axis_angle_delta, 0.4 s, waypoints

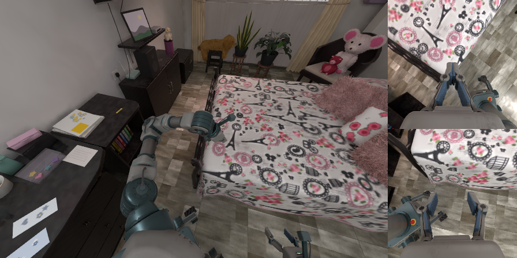R 456 -132 792, 36 54 -76, 82 -57 -1, 66. L 488 269 936, 55 -10 -83, -21 -98 -1, 0. Base. Head 57 52. Camera 180 43 1462, 33 53 -78, 84 -54 -1

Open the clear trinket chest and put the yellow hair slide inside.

right position: 0.0 1.1 0.2; rotation: -0.99 -0.14 -0.04 0.9
left position: 0.0 1.4 -0.4; rotation: -1.00 -0.01 0.04 0.9
base: -1.9 10.1 11.0
head: 0.1 0.0
